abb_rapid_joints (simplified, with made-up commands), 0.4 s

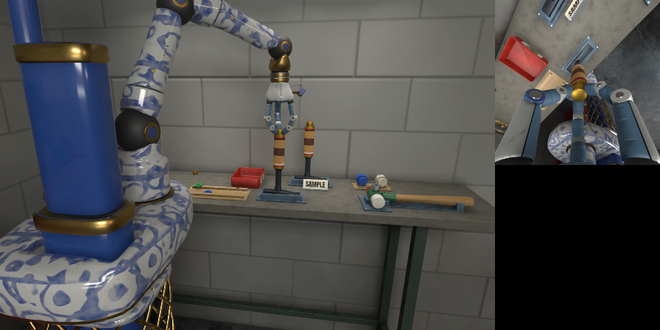R joints 20 21 -34 96 12 66 112, 367 -331 244, 0 -1 -100, -98 -18 0, 19, tips 0 -16 146, 17 10 146, -13 9 145. Torso joints 527. Base. Camera -684 -406 431, 95 16 -28, 17 -99 -1
MoveAbsJ [20.2,20.9,-34.0,96.1,12.3,66.2,112.2], v10, fine, tool0;
g_MoveTo 18.8;
Set_thumb [0.0,-16.3,145.6];
Set_index [17.1,10.1,145.5];
Set_middle [-13.2,9.1,145.4];
Set_torso [526.6];
Set_base [0.0,0.0,0.0];

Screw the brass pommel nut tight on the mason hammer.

MoveAbsJ [19.5,20.8,-34.5,96.5,12.1,65.8,114.3], v10, fine, tool0;
g_MoveTo 20.6;
Set_thumb [1.0,10.8,128.6];
Set_index [-21.2,-6.5,114.7];
Set_middle [15.9,-14.7,118.3];
Set_base [-0.1,0.0,0.0];
